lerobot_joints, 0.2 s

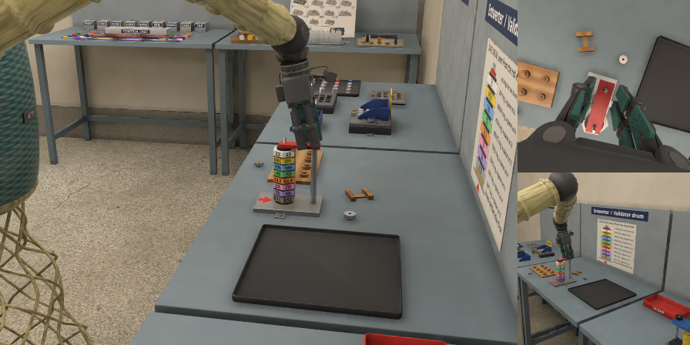R joints 119 14 55 91 108 62 -106, 815 51 172, 21 -3 -98, -11 -99 0, 37. Torso joints 659. Base. Camera 799 -1257 591, -7 93 -36, 100 7 -1
{"j1.pos": 119.2, "j2.pos": 14.1, "j3.pos": 55.3, "j4.pos": 91.3, "j5.pos": 107.6, "j6.pos": 62.1, "j7.pos": -106.2, "grip.pos": 33, "t1.pos": 658.7, "forward.pos": 0.0, "left.pos": 0.0, "turn_left.pos": 0.0}

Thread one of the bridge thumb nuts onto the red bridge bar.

{"j1.pos": 119.6, "j2.pos": 14.3, "j3.pos": 55.7, "j4.pos": 91.0, "j5.pos": 108.1, "j6.pos": 62.7, "j7.pos": -106.7, "grip.pos": 33, "t1.pos": 658.7, "forward.pos": 0.0, "left.pos": 0.0, "turn_left.pos": 0.0}
